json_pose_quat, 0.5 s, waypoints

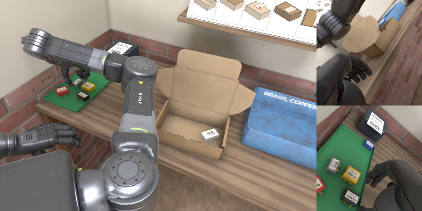R 616 -168 101, 0 0 -100, 60 -80 0, 44, tips 15 17 124, 23 76 125, 6 77 125, -10 40 66, -22 39 60. L 328 -99 62, 18 -49 -85, 0 87 -50, 60, tips 15 -10 125, 21 -84 125, 4 -84 125, -13 -85 121, -28 -87 109. Base. Camera -127 -188 614, 68 -29 -68, -36 -93 4
{"right": {"position": [0.616, -0.168, 0.101], "rotation": [0.000, 0.948, 0.317, 0.000], "gripper": 0.044, "thumb": [0.015, 0.017, 0.124], "index": [0.023, 0.076, 0.125], "middle": [0.006, 0.077, 0.125], "ring": [-0.010, 0.040, 0.066], "little": [-0.022, 0.039, 0.060]}, "left": {"position": [0.328, -0.099, 0.062], "rotation": [0.086, -0.024, 0.962, -0.258], "gripper": 0.060, "thumb": [0.015, -0.010, 0.125], "index": [0.021, -0.084, 0.125], "middle": [0.004, -0.084, 0.125], "ring": [-0.013, -0.085, 0.121], "little": [-0.028, -0.087, 0.109]}, "base": [0.000, 0.000, 0.000]}

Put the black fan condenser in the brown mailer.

{"right": {"position": [0.620, -0.168, 0.021], "rotation": [0.000, 0.949, 0.315, -0.001], "ring": [-0.010, 0.040, 0.065], "little": [-0.021, 0.039, 0.060]}, "left": {"index": [0.022, -0.085, 0.125], "middle": [0.004, -0.085, 0.125]}}
